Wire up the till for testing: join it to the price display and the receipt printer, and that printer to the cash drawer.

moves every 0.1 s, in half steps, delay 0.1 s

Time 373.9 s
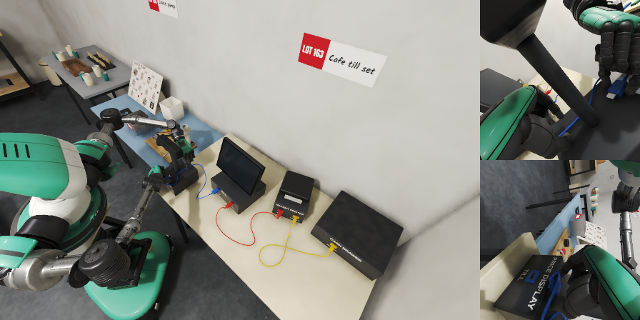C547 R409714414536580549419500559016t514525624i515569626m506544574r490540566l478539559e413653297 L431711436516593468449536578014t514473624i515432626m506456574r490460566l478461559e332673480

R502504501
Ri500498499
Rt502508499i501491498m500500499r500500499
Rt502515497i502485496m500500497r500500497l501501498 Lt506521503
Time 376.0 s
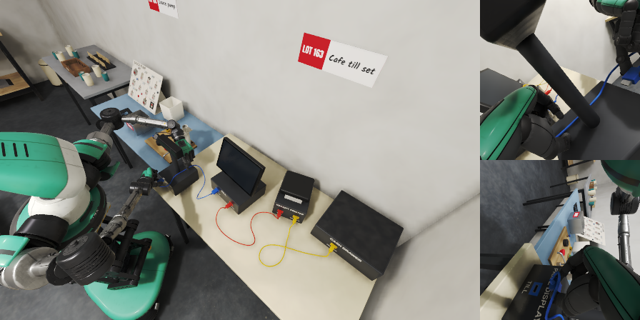C547 R402714408540579546425499566007t514531624i516562625m507545562r490542556l478542551e407637296 L431711436516593468449536578014t514473623i515432626m506456574r490460566l478461559e332673480

R497544498t503518495i503482494
R502548501t503516496i503484495
R506544505t503516495e510520520
R508534509 Lt507521503
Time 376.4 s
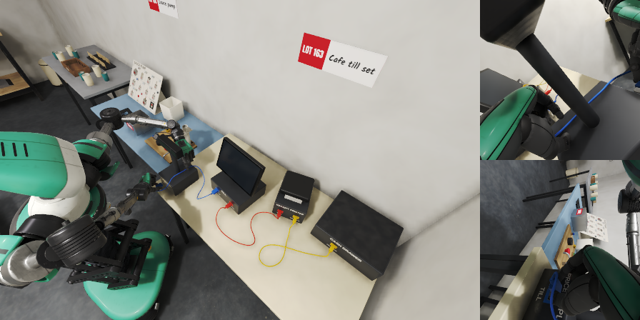C547 R400721407542579545428499569007t514531624i515562625m507545562r490543556l478542551e403631304 L431711436516593468449536578014t514473623i515432626m506456574r490460566l478461559e332673480

R510520510
R508508509
hold
Lt507521503
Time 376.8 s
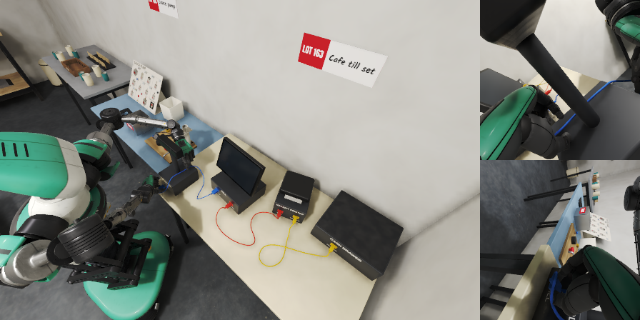C547 R401727408542579545428499569007t514531624i516562625m507546562r490543556l478542551e405635307 L431711436516593468449536578014t514473623i515432626m506456574r490460566l478461559e332673480

hold
hold
R506500502502500501500
R510500500502498504500
R511500498502498504500
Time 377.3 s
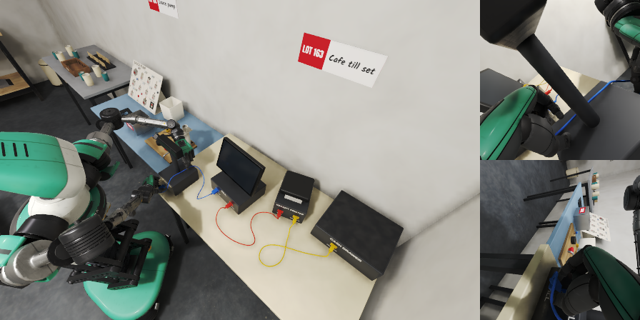C547 R401727408542579545428499569007t514531624i516562625m507546562r490543556l478542551e405635306 L431711436516593468449536578013t514472624i515432626m506456574r490460566l478461559e332673480

R511500498503498502500
hold
hold
hold
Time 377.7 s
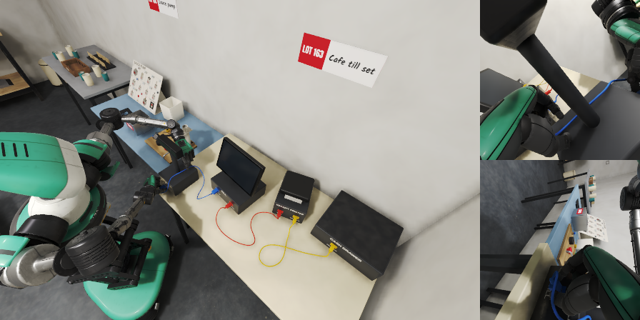C547 R402727408540579548427496568007t515531624i516562625m507546562r490543556l478542551e408641301 L431711436516593468449536578013t514472624i515432626m506456574r490460566l478461559e332673480

R503502502 Lt507522501
R505502504
R506502505
R506502505
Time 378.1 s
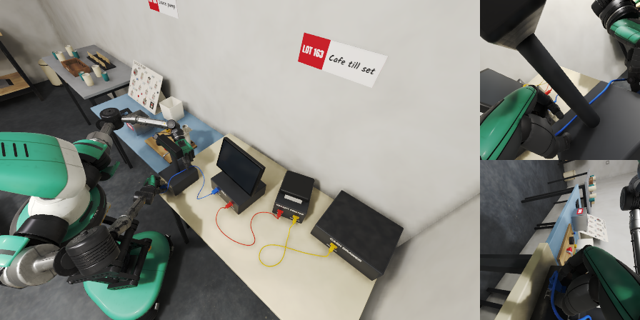C547 R403727408540579547427496568007t515532624i516562625m507546562r490543556l478542551e408641301 L431711436516593468449536578014t514473623i515432626m506456574r490460566l478461559e332673480

R508502506t502518494i503481493m500500501
Rt502522493i503478492
Rt502525491i503475490
R506500505t503528489i504472488
